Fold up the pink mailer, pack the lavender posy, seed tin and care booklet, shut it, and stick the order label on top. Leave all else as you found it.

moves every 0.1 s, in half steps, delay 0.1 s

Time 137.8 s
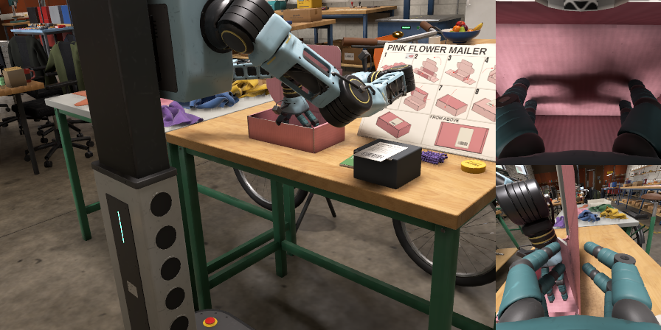C521 R558573610430517570571508570030t518468631i519514631m481512631r481471631e548561513 L530611614509599508430500571112t518576625i519425626m481427627r481573627e452555632

Ri500495500m500494500
Ri500495500m500495500
Ri500495500
Ri500495500
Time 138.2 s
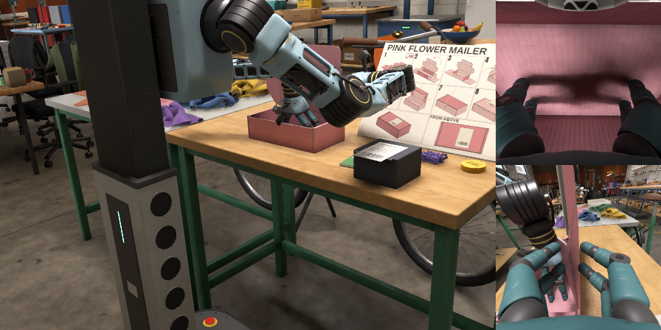C521 R558573610430517570571508570025t518468631i519509631m481506631r481471631e548561513 L530611614509599508430500571112t518576625i519425626m481427627r481573627e452555632

Rt500507499i500491496m500490495r500511498
Rt500515496i500482489m500480488r500522493
Rt500521494i500476484m500473482r500530489
R500500497t500512496i500487491m500482488r500518493
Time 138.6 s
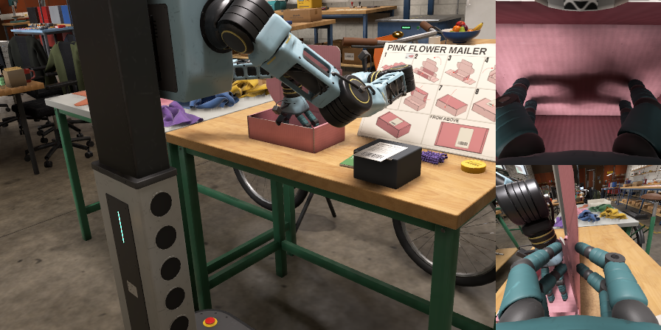C521 R558573610430517570571508570005t518475630i519497626m481499629r481480630e548561513 L530611614509599508430500571112t518576625i519425626m481427627r481573627e452555632

R502500487t500504499i500498498m500490494r500509497
R511500474501500498500t500502500i500499500m500495498r500504499
R527500455506500495500t500500501i500499500m500499500r500499500
R546500434509500491500t500498500i500501500m500501499r500497500
